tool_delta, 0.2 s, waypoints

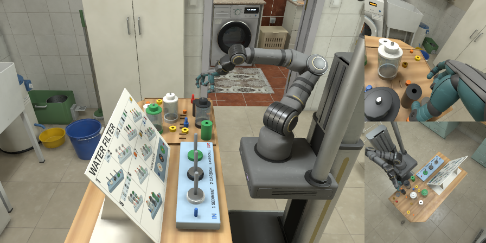R 91 542 1081, -26 94 -22, -64 0 77, 36, tips 13 6 94, 13 72 95, 5 37 62. Base. Camera 684, 0 55 84, 100 0 0

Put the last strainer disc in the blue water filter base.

R422548566499504496499t500500500i500500500m500500499 B500499500
